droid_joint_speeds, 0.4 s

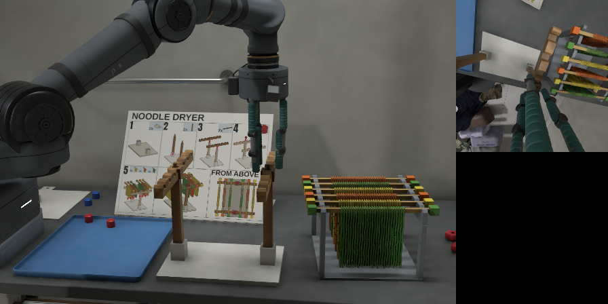R joints -31 -19 54 48 -28 93 -128, 510 455 241, 1 0 -100, 50 87 1, 45. Torso joints 830. Base. Camera 625 -713 581, -16 95 -26, 99 16 -2

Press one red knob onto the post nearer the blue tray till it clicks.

[-0.13, -0.13, -0.28, 0.14, -0.08, 0.19, 0.18, 0.72, 0.000, 0.000, 0.000, 0.000]
